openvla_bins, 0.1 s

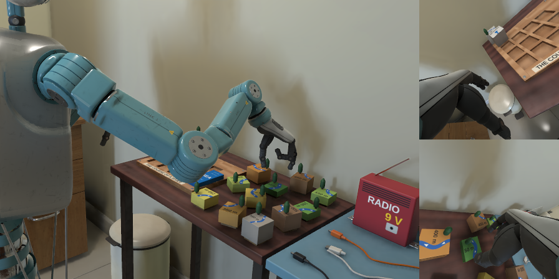R 190 70 1235, -5 94 33, 99 8 -7, 38, tips 15 10 124, 16 83 125, 6 43 75. L -303 6 1452, -16 97 20, -63 6 -78, 96, tips 15 12 123, 21 -106 124, 4 -106 125. Base. Camera 559, 5 -94 -33

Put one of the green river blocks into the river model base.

128 128 128 128 132 129 102 128 128 128 128 128 128 128 128 128 128 128 128 128 128 128 255 128 128 128 128 128 128 128 128 128 128 128 128
